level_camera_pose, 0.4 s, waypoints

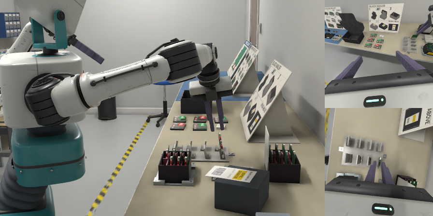R 170 359 1273, 18 94 29, 98 -15 -12, 20. L -252 158 1570, 76 61 20, 26 0 -97, 128. Base. Camera 474, -1 22 97, 100 2 0
R542590568518594529598485488020 L437539642576561520526500403128 B500500500

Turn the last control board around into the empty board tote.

R544597568519594529598484488020
